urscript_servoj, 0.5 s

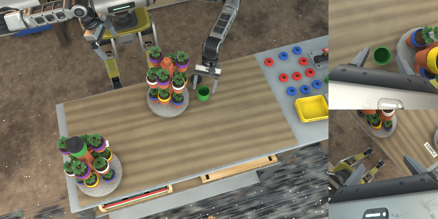R joints 133 48 -90 127 -55 79 22, 296 -90 321, 17 30 -94, 86 -51 0, 109. L joints 72 71 -77 114 -103 59 14, 479 268 98, 43 -25 -86, -50 -86 0, 76. Torso joints 364. Base. Camera 1114 -66 1325, -43 10 -90, 27 96 -3
servoj([2.3246, 0.8396, -1.5648, 2.2105, -0.9521, 1.3860, 0.3916]) # right
rq_move(2) # right
servoj([1.2649, 1.2426, -1.3490, 1.9821, -1.8061, 1.0328, 0.2360]) # left
rq_move(80) # left
set_torso([0.364])
set_base([0.000, 0.000, 0.0000])

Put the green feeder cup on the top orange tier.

servoj([1.2372, 1.2394, -1.3612, 1.9728, -1.8315, 1.0013, 0.2373]) # left
set_base([0.000, 0.000, 0.0001])
